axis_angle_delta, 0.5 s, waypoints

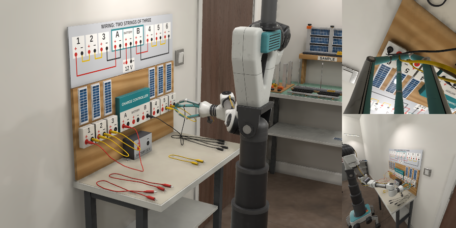R 621 -514 968, 100 0 -4, 0 100 0, 0, tips 0 -6 198, 8 6 199, -3 2 197. Base. Camera -626 1630 1631, 49 -83 -27, -86 -51 0

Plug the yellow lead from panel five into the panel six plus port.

position: 1.6 0.1 0.1; rotation: -0.60 -0.79 0.11 0.1; gripper: 1.6; thumb: 0.0 1.7 -0.7; index: -2.2 -1.4 -1.0; middle: 1.8 -1.1 -0.9
base: 0.0 0.0 0.0
